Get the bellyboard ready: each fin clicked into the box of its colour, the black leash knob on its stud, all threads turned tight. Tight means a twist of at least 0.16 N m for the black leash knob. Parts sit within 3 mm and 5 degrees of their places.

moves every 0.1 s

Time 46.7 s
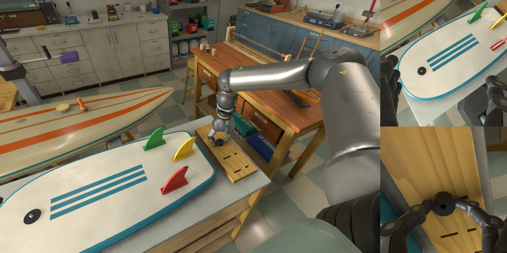C543 R535653390500600500598501520032t500474645i523603629m500524647r477600632e580546342 L402571287508578562598505482126t500576645i523426647m500426647r477426647e369527174 E473543

Rt500520492i500494505m500471487r500497502
Rt500523491i500494505m500468485r500495504
Rt500523491i500494505m500468485r500496503
Ri500494505r500497502
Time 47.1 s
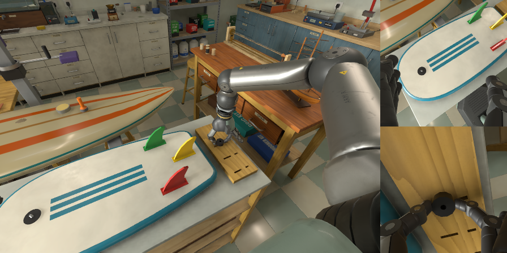C543 R535653390500600500598500519028t500476644i523596635m500522646r477592638e580546342 L402571287508578562598505482126t500576645i523426647m500426647r477426647e369527174 E473543

Ri500493505r500498501
Ri500494504m500467485r500499500
hold
R500495499i500496502
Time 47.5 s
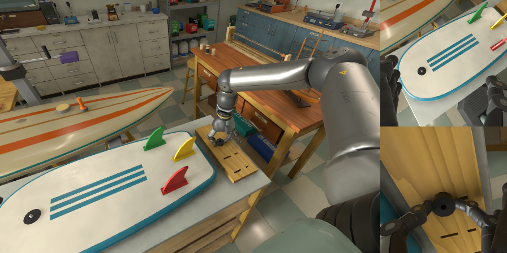C543 R535653390500600500598500519028t500476644i523589640m500522646r477585643e580546342 L402571287508578562598505482126t500576645i523426647m500426647r477426647e369527174 E473543

R497476497503499500500i500496502
R493457495508498501500i500496502
R485452490519495503500i500495502e534491484
R477456485528491505500e538498481
